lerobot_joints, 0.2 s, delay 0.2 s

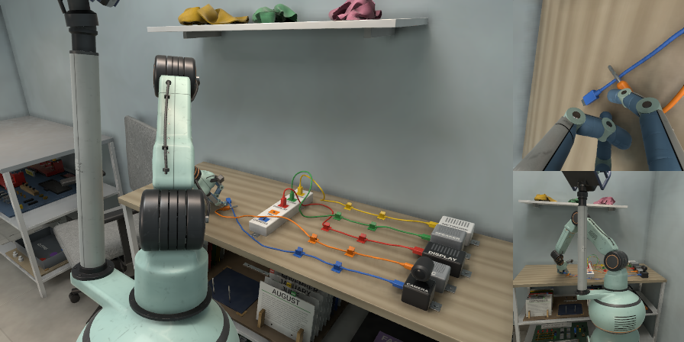R joints -49 39 106 96 -46 139, 444 318 33, 64 -22 -73, -70 24 -68, 34, tips 0 29 103, 17 12 148, -14 20 143. Torso joints 228. Base. Camera -431 -518 622, 73 57 -37, 60 -80 -3
{"j1.pos": -49.2, "j2.pos": 39.3, "j3.pos": 106.4, "j4.pos": 95.8, "j5.pos": -46.1, "j6.pos": 138.7, "grip.pos": 24, "thumb_x.pos": 0.0, "thumb_y.pos": 28.8, "thumb_z.pos": 102.7, "index_x.pos": 17.5, "index_y.pos": 12.4, "index_z.pos": 148.5, "middle_x.pos": -14.3, "middle_y.pos": 20.2, "middle_z.pos": 143.2, "t1.pos": 228.2, "forward.pos": 0.0, "left.pos": 0.0, "turn_left.pos": 0.0}

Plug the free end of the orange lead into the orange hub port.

{"j1.pos": -52.9, "j2.pos": 37.9, "j3.pos": 105.2, "j4.pos": 107.8, "j5.pos": -51.1, "j6.pos": 137.9, "grip.pos": 23, "thumb_x.pos": 0.0, "thumb_y.pos": 28.7, "thumb_z.pos": 102.7, "index_x.pos": 18.5, "index_y.pos": 7.2, "index_z.pos": 147.0, "middle_x.pos": -15.3, "middle_y.pos": 17.2, "middle_z.pos": 144.2, "t1.pos": 228.2, "forward.pos": 0.0, "left.pos": 0.0, "turn_left.pos": 0.0}
